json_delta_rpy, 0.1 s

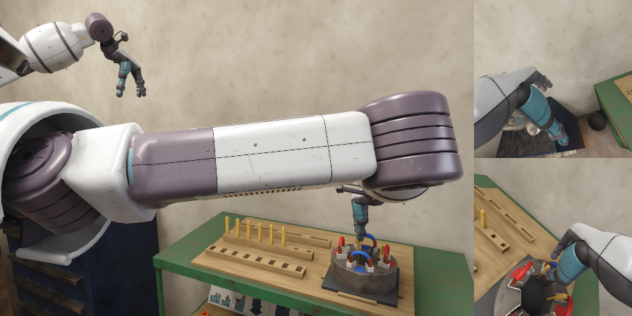R 687 -672 145, 7 2 -100, 99 7 7, 16, tips 21 32 153, 23 82 155, 9 55 85. L 771 180 592, 0 0 -100, -100 0 0, 119, tips 21 14 152, 30 -130 154, 6 -130 154. Base. Camera -310 -597 582, 93 30 -20, 30 -95 -3

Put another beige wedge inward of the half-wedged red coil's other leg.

{"right": {"position": {"x": 0.8, "y": 5.3, "z": 9.5}, "rotation": {"roll": 0.0, "pitch": 0.0, "yaw": 1.0}, "grip": 0.11, "thumb": {"thumb_x": -0.1, "thumb_y": 1.6, "thumb_z": 0.2}}}
